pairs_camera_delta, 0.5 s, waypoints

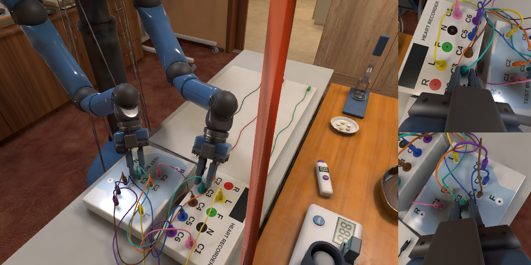R -186 115 799, 12 98 12, -98 14 -14, 21. L 12 138 749, -24 96 15, -90 -28 34, 21. Base. Camera 677, -1 -75 -66

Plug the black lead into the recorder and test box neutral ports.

R: position x=-3 y=-41 z=-16 rotation rx=-0.5 ry=-1.2 rz=-0.1 | L: position x=+7 y=-38 z=-14 rotation rx=+0.0 ry=+0.7 rz=+0.4 | base forward=+0 left=+0 turn_left=+0.0
